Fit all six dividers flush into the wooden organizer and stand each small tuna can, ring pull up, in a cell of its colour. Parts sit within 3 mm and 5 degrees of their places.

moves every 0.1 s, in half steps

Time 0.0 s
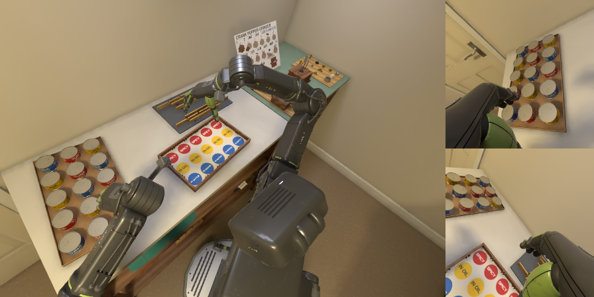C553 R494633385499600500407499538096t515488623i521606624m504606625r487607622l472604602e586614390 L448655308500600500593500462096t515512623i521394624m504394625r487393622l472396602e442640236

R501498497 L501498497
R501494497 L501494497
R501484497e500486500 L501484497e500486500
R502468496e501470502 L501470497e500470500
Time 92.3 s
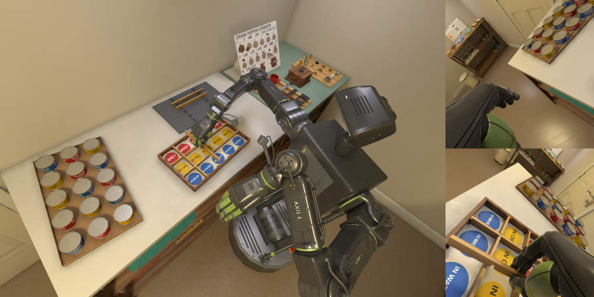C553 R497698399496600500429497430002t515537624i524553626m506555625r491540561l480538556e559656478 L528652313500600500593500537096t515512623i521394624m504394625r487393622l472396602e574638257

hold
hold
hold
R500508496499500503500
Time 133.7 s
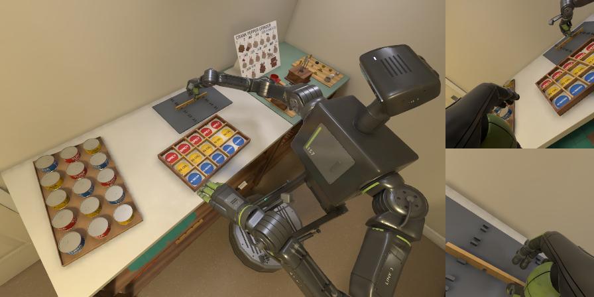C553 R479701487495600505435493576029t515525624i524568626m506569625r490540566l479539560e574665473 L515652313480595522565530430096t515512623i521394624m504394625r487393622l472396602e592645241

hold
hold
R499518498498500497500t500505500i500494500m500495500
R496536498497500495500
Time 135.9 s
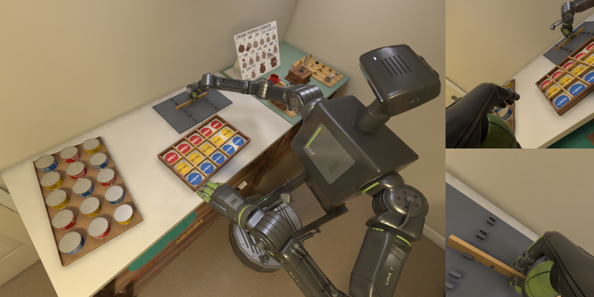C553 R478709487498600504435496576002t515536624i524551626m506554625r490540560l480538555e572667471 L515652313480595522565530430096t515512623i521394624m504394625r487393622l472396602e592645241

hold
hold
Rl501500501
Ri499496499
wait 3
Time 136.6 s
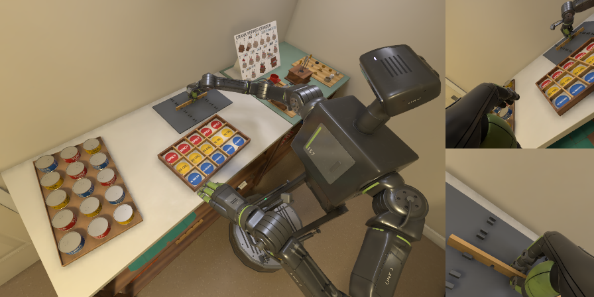C553 R478709487498600504435496576002t515537624i524552626m506554625r490540560l480538556e572667471 L515652313480595522565530430096t515512623i521394624m504394625r487393622l472396602e592645241

hold
R502486499
R503470498
R504446495500498500500
R508434491500494500500
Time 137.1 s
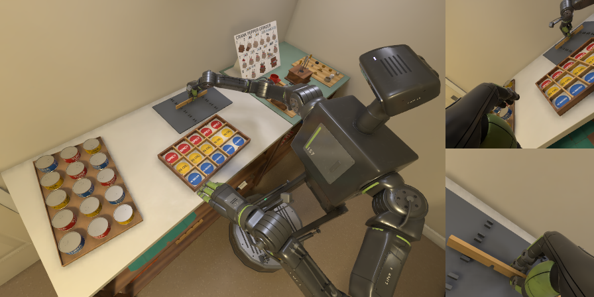C553 R478704487498600504435496576002t515537624i524553626m506554625r490540560l480538556e572665472 L515652313480596522565530430096t515512623i521394624m504394625r487393622l472396602e592645241

R522444471500478500500
R538464450500460500500
R548484440500452500500e558510508
R548494440500452500500
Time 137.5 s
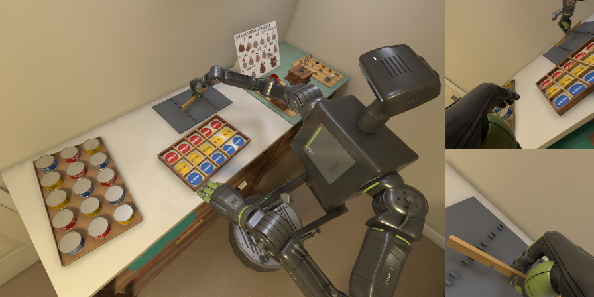C553 R485696478497600503418496558002t515537624i524553626m506554625r490540560l480538556e581665474 L515652313480595522565530430096t515512623i521394624m504394625r487393622l472396602e592645241

R549498437502452499500
R547500438502452499500
R547500438500452500500
R548500440500452500500
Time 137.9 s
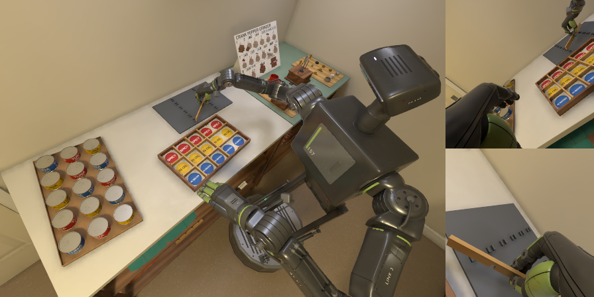C553 R494696465497600503403496525002t515537624i524553626m506554625r490540560l480538556e592668474 L515652313480596522565530430096t515512623i521394624m504394625r487393622l472396602e592645241

R548502440500452500500e545496502
R547502438500452500500
R547500438500452500500
R547500438500452500500
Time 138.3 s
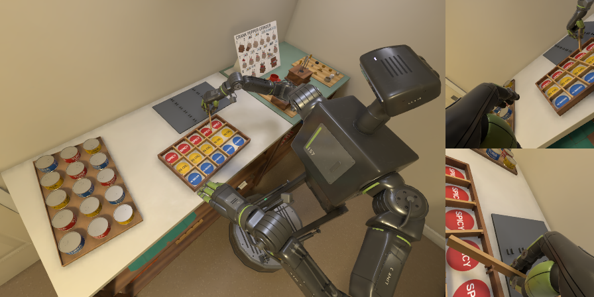C553 R504697451496600502401496489002t515537624i524553626m506554625r490540560l480538556e601667474 L515652313480595522565530430096t515512623i521394624m504394625r487393622l472396602e592645241

R546500439500452500500
R547502438499452498500
R548502440499452498500
R547500441500452500500
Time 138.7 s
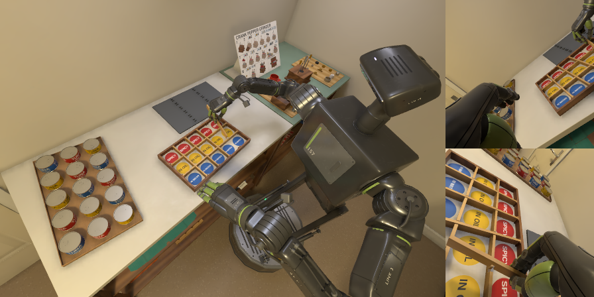C553 R514697438496600500411497455002t515537624i524553626m506554625r490540560l480538556e607665474 L515652313480595522565530430096t515512623i521394624m504394625r487393622l472396602e592645241

R541500446500458500500
R536500451502464499500
R527500463502472499500
R520500475500480500500
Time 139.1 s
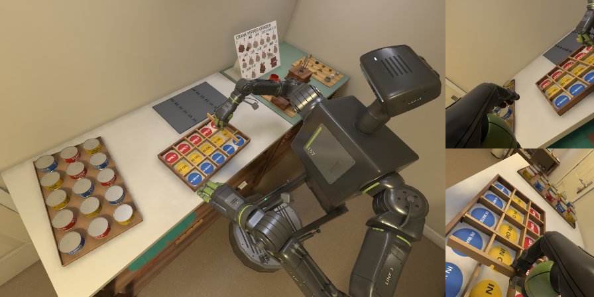C553 R522698428496600500427497432002t515537624i524553626m506554625r490540560l480538556e608663475 L515652313480595522565530430096t515512623i521394624m504394625r487393622l472396602e592645241

R511498487
hold
R503496498499500498500
hold
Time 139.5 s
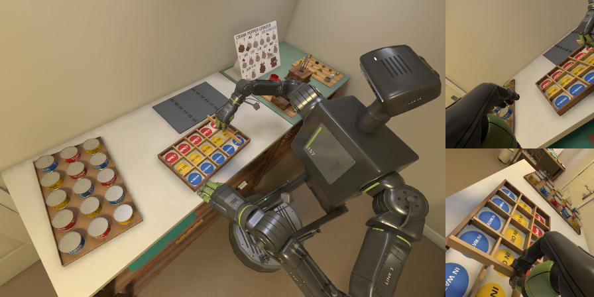C553 R523698427496600499430497429002t515537624i524553626m506554625r490540560l480538556e608663475 L515652313480595522565530430096t515512623i521394624m504394625r487393622l472396602e592645241

R502498499
R500500500
R500510500495500503500
R500520500493502504500
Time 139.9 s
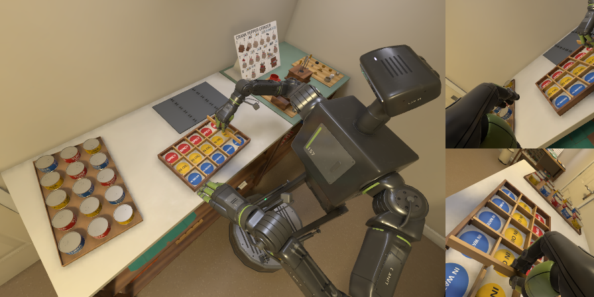C553 R523699427496600498430496429002t515537624i524553626m506554625r490540560l480538556e608664475 L515652313480595522565530430096t515512623i521394624m504394625r487393622l472396602e592645241

R500520500494502501500
R500512500
R502508499
R503506498501500502500
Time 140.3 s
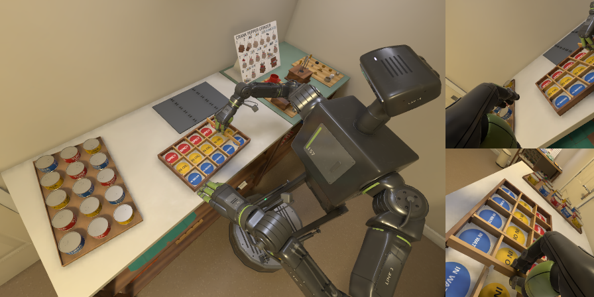C553 R522703427496600495429493430002t515537624i524553626m506554625r490540560l480538556e609665474 L515652313480596522565530430096t515512623i521394624m504394625r487393622l472396602e592645241

R502504499e502494503
R502502499e499494503
hold
hold
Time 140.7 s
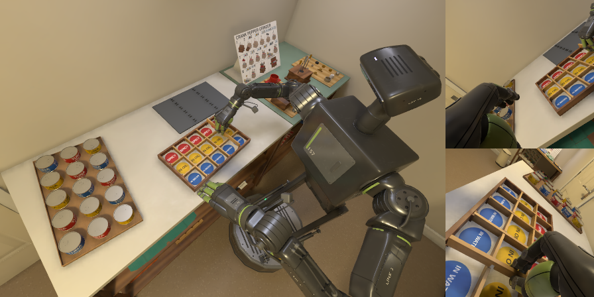C553 R522704427495600495429493430002t515537624i524553626m506554625r490540560l480538556e610665474 L515652313480595522565530430096t515512623i521394624m504394625r487393622l472396602e592645241

hold
R505500497
R508502493
R506502494
R503502498
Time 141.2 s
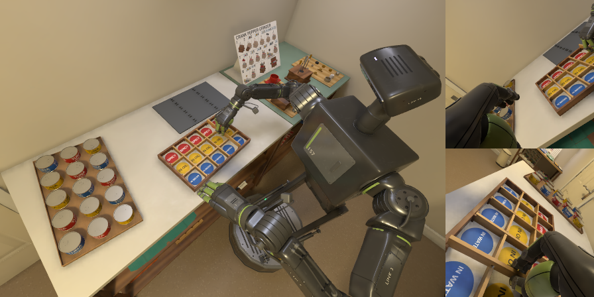C553 R523704426495600495429493430002t515537624i524553626m506554625r490540560l480538556e610665473 L515652313480595522565530430096t515512623i521394624m504394625r487393622l472396602e592645241

R502504499
R502504499
hold
hold
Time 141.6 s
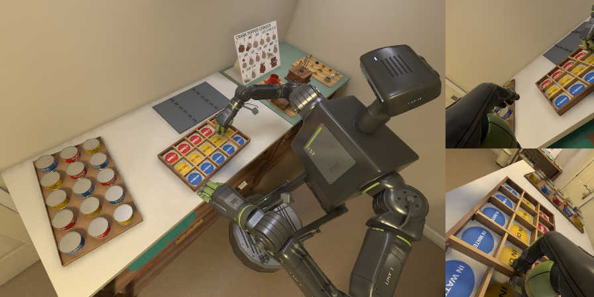C553 R523705426495600495429493430002t515537624i524553626m506554625r490540560l480538556e610665473 L515652313480595522565530430096t515512623i521394624m504394625r487393622l472396602e592645241

hold
R502502499499500498500
R502508499495500496500
R502512499
R502512499
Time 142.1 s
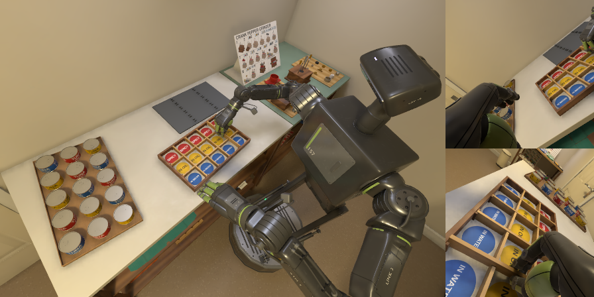C553 R523707426497600493429493430002t515537624i524553626m506554625r490540560l480538556e610666473 L515652313480595522565530430096t515512623i521394624m504394625r487393622l472396602e592645241

R503510501
R502506499
R503502498
hold
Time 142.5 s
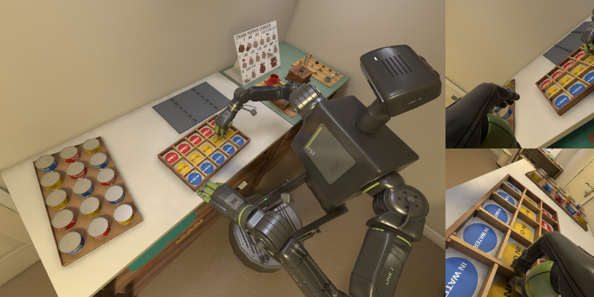C553 R523709426497600493429493430002t515537624i524552626m506554625r490540560l480538556e610666473 L515652313480595522565530430096t515512623i521394624m504394625r487393622l472396602e592645241

hold
R502500499t501509497i499496499m500497498l500499501
Rt500503499i500499499m500499499l500500501
Rt500499500i500501500m500501500l500501500
Rt500497500i501507501m500503500l500501500
Rt500495500i499504500m500505500
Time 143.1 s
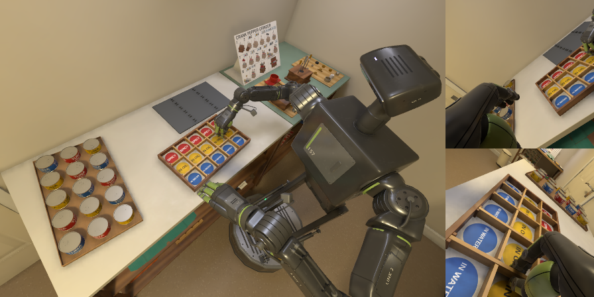C553 R523709426497600493429493430005t515535624i524553627m506556625r490540559l479538556e610666473 L515652313480595522565530430096t515512623i521394624m504394625r487393622l472396602e592645241

Rt500486499i500520498m500513500r500500502l500500502
Rt501484500i500518499r500501503
Rt501484500i500514498r500500504
Rt500488500i500503499r500501503l500500501
